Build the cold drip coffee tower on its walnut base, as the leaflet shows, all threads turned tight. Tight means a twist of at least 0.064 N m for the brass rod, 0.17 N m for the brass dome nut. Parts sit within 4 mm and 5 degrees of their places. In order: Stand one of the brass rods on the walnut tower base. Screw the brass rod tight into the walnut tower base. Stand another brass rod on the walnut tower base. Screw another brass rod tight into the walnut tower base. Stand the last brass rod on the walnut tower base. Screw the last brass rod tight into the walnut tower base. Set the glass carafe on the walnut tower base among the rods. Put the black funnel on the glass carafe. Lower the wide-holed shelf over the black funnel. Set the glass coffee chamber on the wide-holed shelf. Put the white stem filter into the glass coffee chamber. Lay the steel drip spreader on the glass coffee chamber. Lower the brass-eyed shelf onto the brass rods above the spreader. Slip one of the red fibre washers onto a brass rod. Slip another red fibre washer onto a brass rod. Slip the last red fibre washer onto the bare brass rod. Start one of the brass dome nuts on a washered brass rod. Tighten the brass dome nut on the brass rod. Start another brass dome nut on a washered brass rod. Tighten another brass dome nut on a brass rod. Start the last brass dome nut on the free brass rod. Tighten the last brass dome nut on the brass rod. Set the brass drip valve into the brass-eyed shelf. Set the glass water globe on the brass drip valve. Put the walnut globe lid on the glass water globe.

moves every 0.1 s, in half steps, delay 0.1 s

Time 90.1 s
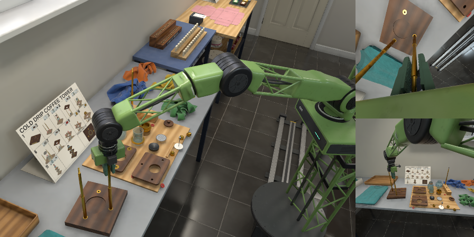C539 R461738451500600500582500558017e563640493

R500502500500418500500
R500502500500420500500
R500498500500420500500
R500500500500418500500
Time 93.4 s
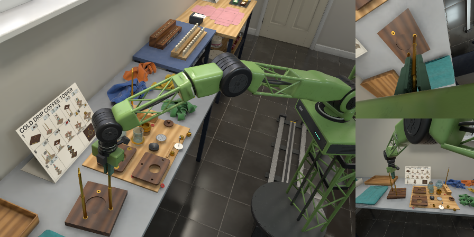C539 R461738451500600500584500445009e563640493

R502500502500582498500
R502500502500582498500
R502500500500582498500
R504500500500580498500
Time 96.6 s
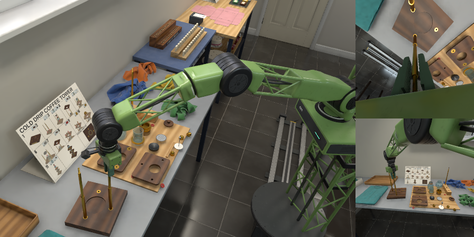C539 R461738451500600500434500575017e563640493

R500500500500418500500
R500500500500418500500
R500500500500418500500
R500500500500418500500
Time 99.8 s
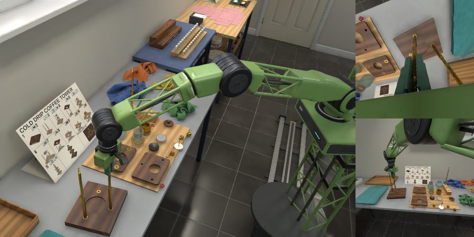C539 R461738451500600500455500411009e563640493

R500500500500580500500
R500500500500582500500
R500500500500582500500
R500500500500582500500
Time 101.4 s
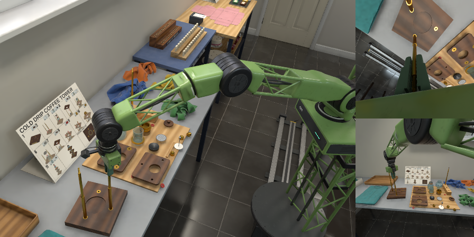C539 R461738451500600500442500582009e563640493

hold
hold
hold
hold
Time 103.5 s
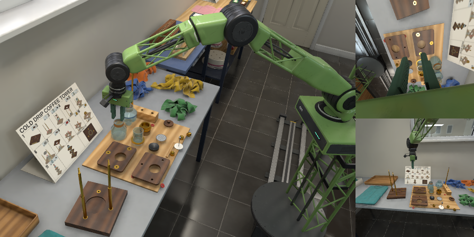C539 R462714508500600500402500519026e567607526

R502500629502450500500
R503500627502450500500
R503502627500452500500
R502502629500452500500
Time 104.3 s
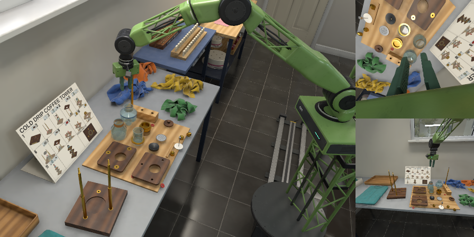C539 R463715563500600499415500447026e567601559

R503500627500452500500
R501502626500452500500
R502502629502450500500
R503502627502450500500
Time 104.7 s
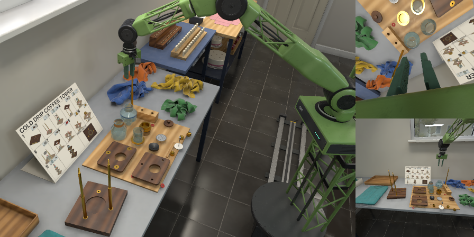C539 R463715592500600500440500420026e568602575

R503502621500454500500
R502502608500458500500
R502500580500468500500
R500500548500480500500
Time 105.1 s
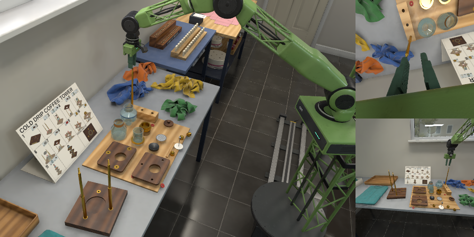C539 R464715616500600500470500405026e568607591

R500500522
R500502506502498500500
hold
hold
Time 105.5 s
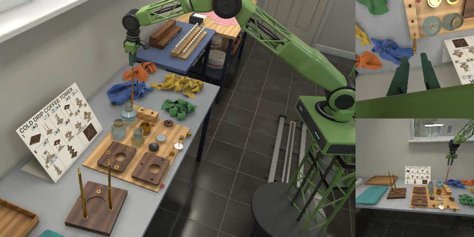C539 R464715621500600500476500403026e568608595

R500518500
R500536502
R500554502
R500564500500498500500
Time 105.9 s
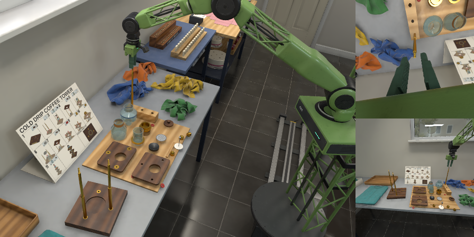C539 R464720621500600500476500403026e567610595

R500568500
R500568500500500500500
R500556500
R500540500
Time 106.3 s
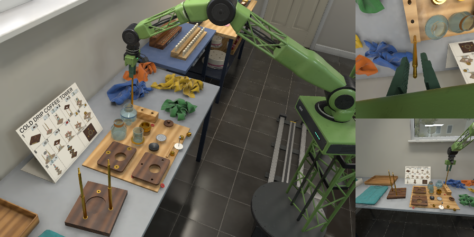C539 R464735621500600500476500403026e564617596

R500522500
R500508500
hold
R500498500500500500474
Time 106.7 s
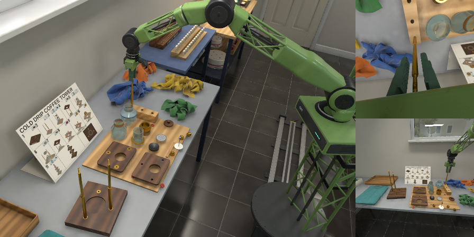C539 R464739621500600500476500403026e562620596

R500500500
hold
hold
hold
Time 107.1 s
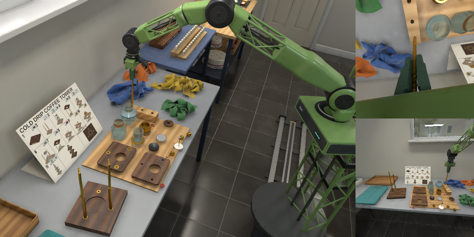C539 R464739621500600500476500403009e562620596

hold
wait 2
R500482500
R500462500
R500430500
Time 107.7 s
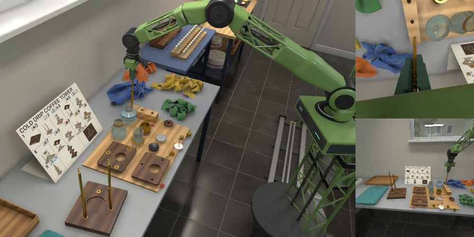C539 R464738621500600500476500403009e563619596

R500408500
R500394498
R500392496500498500500
R501400482500486500500
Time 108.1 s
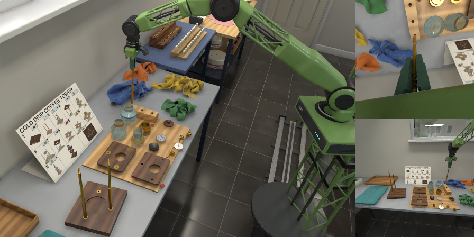C539 R464720621500600500476500403009e567610595

R503412462500472500500
R505438432500454500500
R509470410500440500500
R507496400500432500500
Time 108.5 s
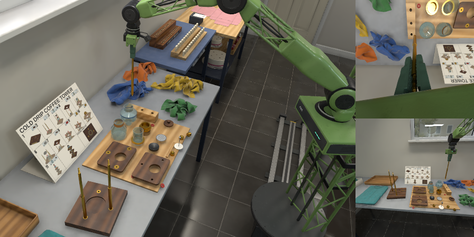C539 R465701613500600500497500400009e571600589

R510510398500428500500
R510516398500428500500
R510516396500428500500
R510516396500428500500
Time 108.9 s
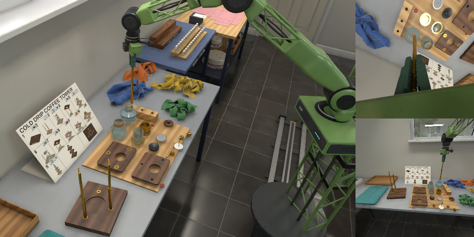C539 R467703591500600500548500412009e573594576

R510518396500428498500
R510518398498428498500
R510516398498428500500
R510516398500428500500
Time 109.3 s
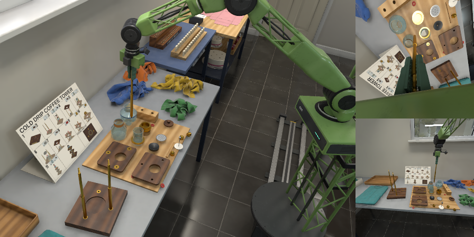C539 R469707571500600501583500444009e572593563

R508514396500428500500
R508518396500428500500
R510518398500428500500
R510516396500428500500
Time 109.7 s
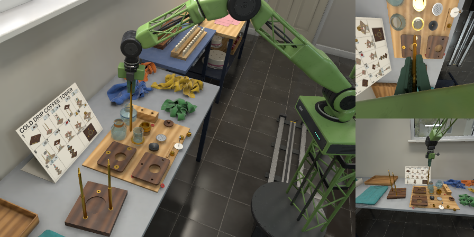C539 R470711548500600500600500496009e572593550

R510516396500428500500
R510518398498428500500
R510516398498428500500
R510516398500428500500
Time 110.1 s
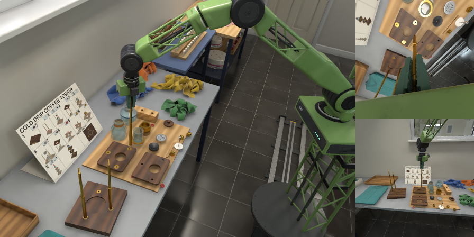C539 R473715523500600500584500555009e573594537

R510516396500428500500
R508516396500428500500
R508516398500428500500
R509518400500430500500
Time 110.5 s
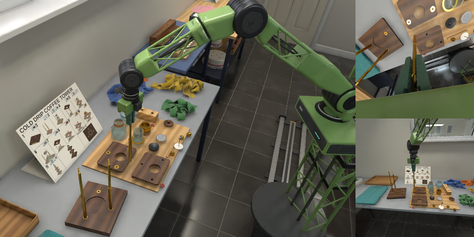C539 R475719501500600500543500590009e573598524

R509516406500434500500
R507510428498450500500
R506506452498466500500
R501502480500482500500
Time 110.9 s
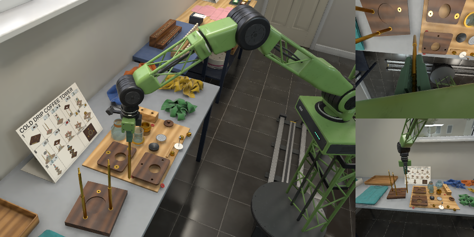C539 R477723481500600500497500600009e573603512

hold
hold
R500498500
B500501500
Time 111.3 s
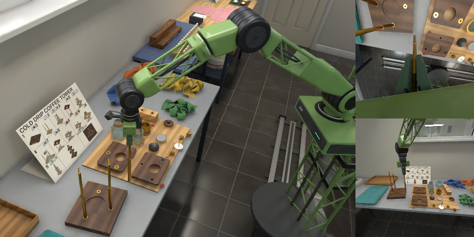C539 R477723478500600500489500599009e573604510

B503507497
B508517492
B513529486
R500500498 B518539480
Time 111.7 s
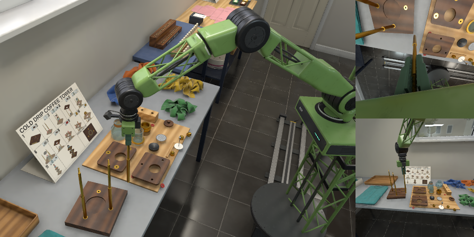C539 R476723478500600500490500599009e571604508

B521548476
B522555474
B523558472
B522559472
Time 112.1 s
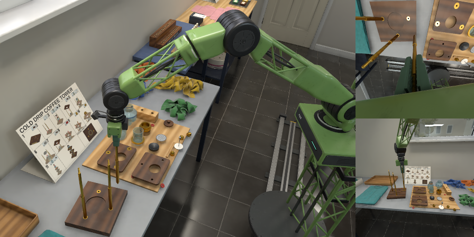C539 R464723476501600500496500600009e561604499

B520557473
B517552475
B513545478
B510535483
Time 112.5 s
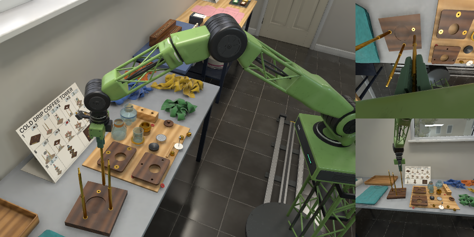C539 R450723472500600500504500600009e549604488

B507524489
B503512495
hold
hold
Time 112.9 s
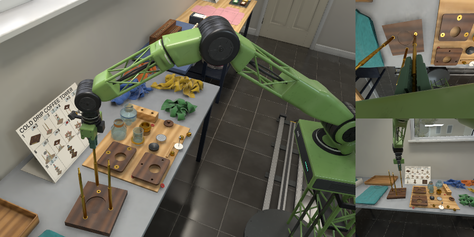C539 R443724470501600500509500600009e544604483

hold
hold
hold
hold
R502514504
